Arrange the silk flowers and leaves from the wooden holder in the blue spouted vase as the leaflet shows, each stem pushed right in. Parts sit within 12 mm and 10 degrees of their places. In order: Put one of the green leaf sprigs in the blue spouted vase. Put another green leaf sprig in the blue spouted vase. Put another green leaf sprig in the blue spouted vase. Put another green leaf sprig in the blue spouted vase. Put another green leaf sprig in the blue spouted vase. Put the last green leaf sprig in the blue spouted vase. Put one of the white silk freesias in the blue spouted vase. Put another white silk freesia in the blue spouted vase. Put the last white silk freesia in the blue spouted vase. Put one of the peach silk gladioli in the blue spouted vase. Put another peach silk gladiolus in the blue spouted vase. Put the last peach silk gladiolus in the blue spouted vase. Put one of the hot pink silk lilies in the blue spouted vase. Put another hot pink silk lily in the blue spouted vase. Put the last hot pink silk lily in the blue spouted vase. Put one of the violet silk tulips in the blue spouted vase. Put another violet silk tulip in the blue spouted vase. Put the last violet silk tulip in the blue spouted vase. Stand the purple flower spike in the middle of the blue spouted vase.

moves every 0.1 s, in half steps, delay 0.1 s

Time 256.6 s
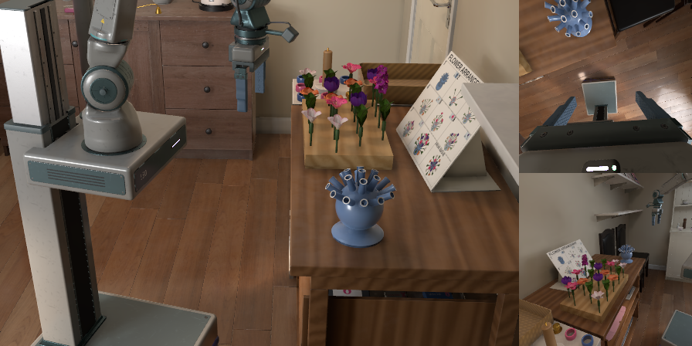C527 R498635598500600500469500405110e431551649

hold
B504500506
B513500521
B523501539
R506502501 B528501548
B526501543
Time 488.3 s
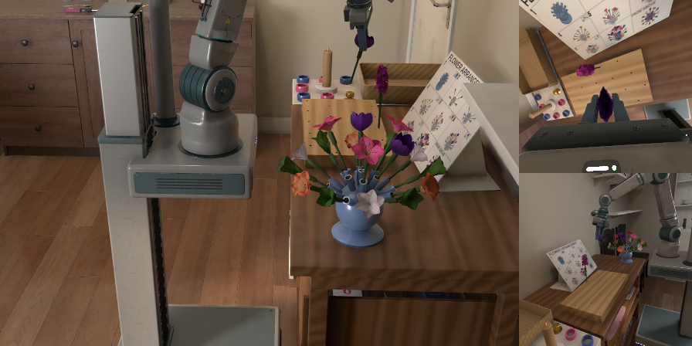C527 R576641721516597519468523408024e496554671

R474456395503558519500
R474458395503560519500
R476458395502560516500
R477460394500560515500
R477460394500560515500
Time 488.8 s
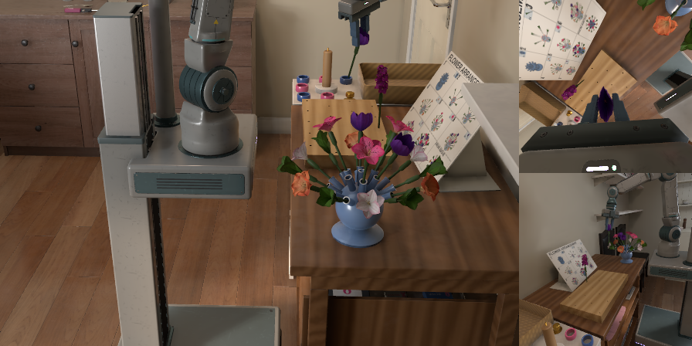C527 R569630693511598515423518439024e484550657

R478462392501560513500
R479462390499558513500
R479464390499558513500
R480468393497560512500
R479470390496560509500
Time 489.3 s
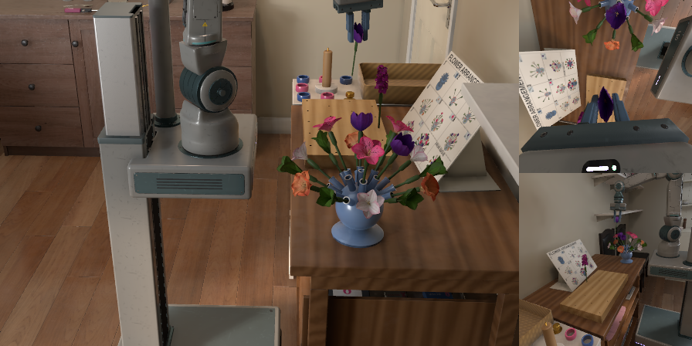C527 R563621665507599511401508489024e474549647

R477472389496560509500
R477478389497558507500e478500481
R477484389498558505500
R475490388498560505500
R471496387498560504500
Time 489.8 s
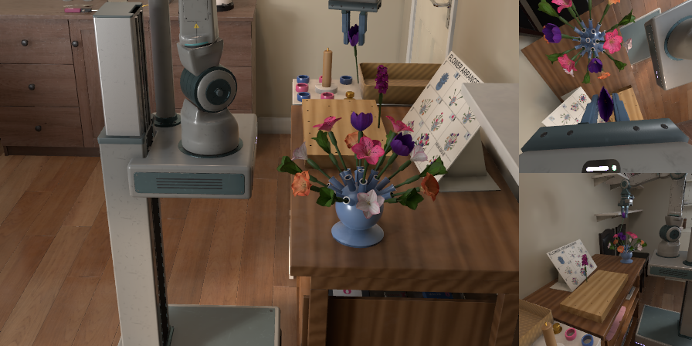C527 R556615636504600506409501542024e467549642

R469510392499556502500
R465524395499552502500
R462540402499544502500
R459554410500538500500
R459568420500532500500
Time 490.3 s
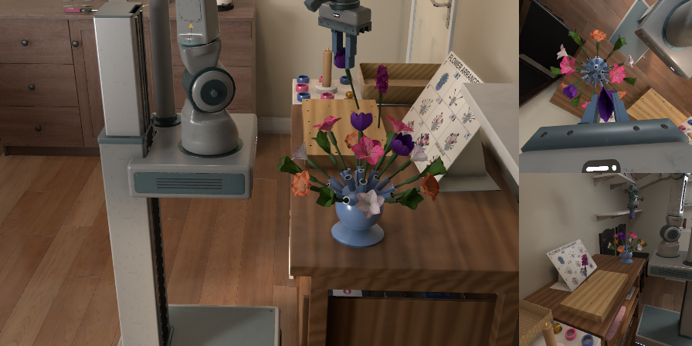C527 R547621608505600504438500579024e465549642

R460580432500526500500
R468590449498518499500
R473592462498510499500
R483578479498504499500
R495556491
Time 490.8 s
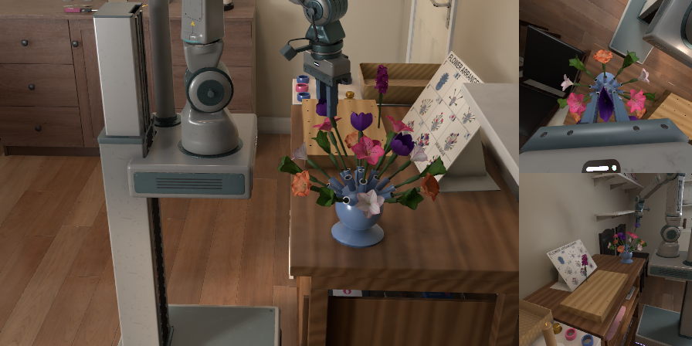C527 R538643594506600504453499588024e472549643

R500528500
R500508500500500500500
hold
hold
hold
hold
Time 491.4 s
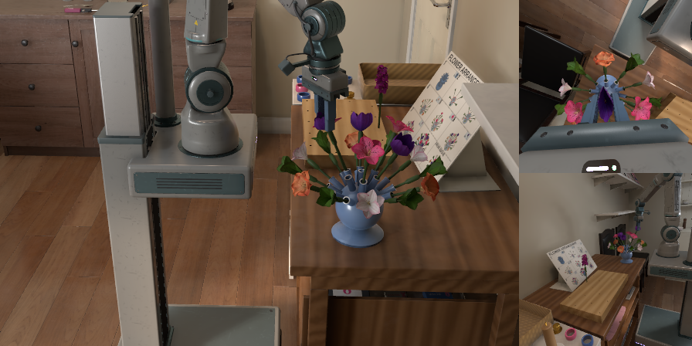C527 R538648593506600503454500589024e477549644

R508514506
R517528512
R513532510
R507528505
R503526503
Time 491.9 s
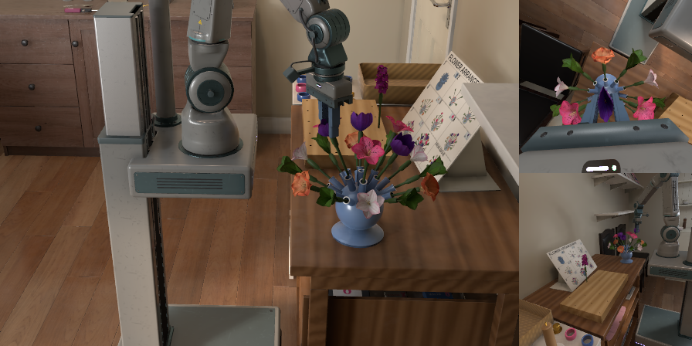C527 R540653595506600503453500588024e481549644

R509526504
R513528506
R513528506e539506511
R510526507e535506511
R508522506e528506506
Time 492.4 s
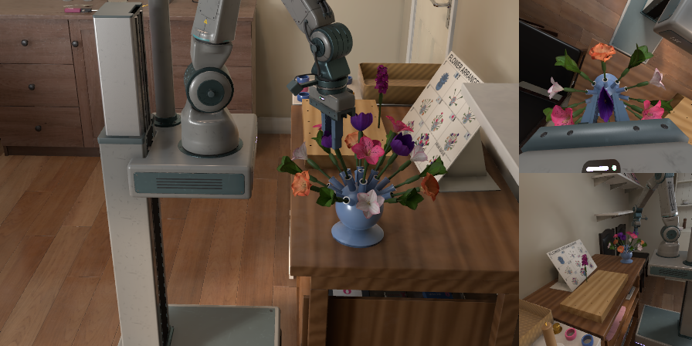C527 R543661596506600503454500589024e490550646

R504514502e515504500
hold
hold
hold
R502506501499502502540
R502506501499502502540
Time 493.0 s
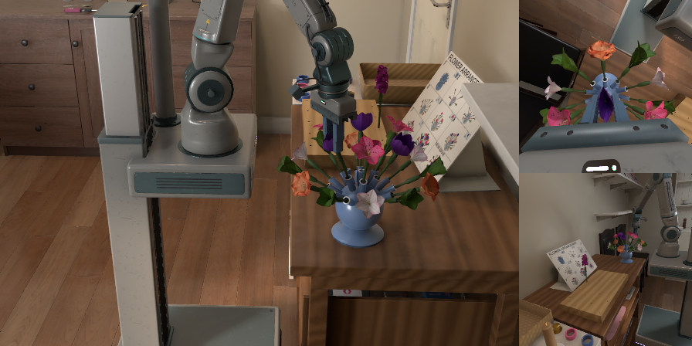C527 R543662597506600504453500588024e493551646

R502506501498500499540
R500500500498500499514
hold
hold
hold
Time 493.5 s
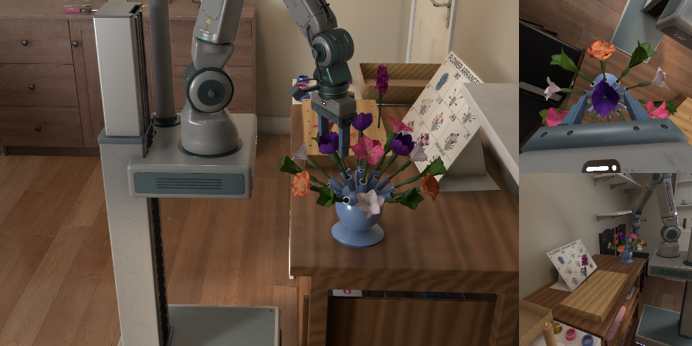C527 R544663597506600503454500589068e493551646

hold
R495474496
R491450496
R486436498
R491436505
